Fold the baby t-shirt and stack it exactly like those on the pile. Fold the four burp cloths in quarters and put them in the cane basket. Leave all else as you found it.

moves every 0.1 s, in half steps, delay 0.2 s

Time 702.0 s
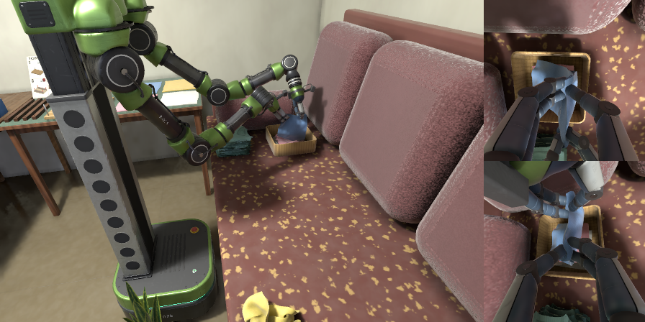C533 R541642561556575536522528407000t500496645i512513648m488512646e448630474 L561645564521598505509504400000t500510644i512497646m488496647e465611566

hold
hold
R494510507498502501500 L499508507500502500500
R494520516496502502500 L498518514501502502500
R494528525495504502500 L496526521
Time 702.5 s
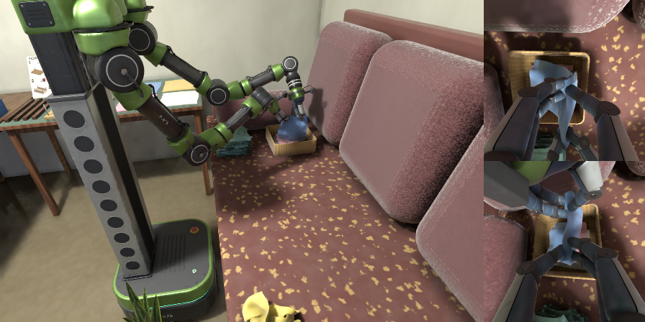C533 R541643560556575534522527406000t500496645i512513648m488512646e448630474 L561645564521598505509503400000t500510644i512497646m488496647e465611565

R495530527493504503500 L498530525501502502500
R495532527493504503500 L498530525501504502500
R496532526493504503500 L498530525502504504500
R495532527493504503500 L498530525
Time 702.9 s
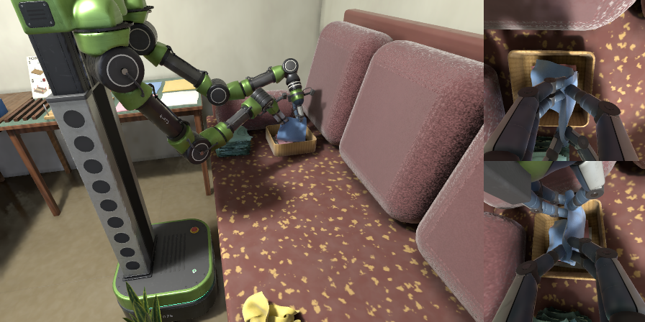C533 R540647564555577532520525405000t500496645i512513648m488513646e448629476 L561649566520598505508503400000t500510644i512497646m488496647e465611567

R495532527493506503500 L496530526503502503500
R495534528495506502500 L496532526503504503500
R496538530495506504500 L498536525503504503500
R496542530495506504500 L498540525503506503500
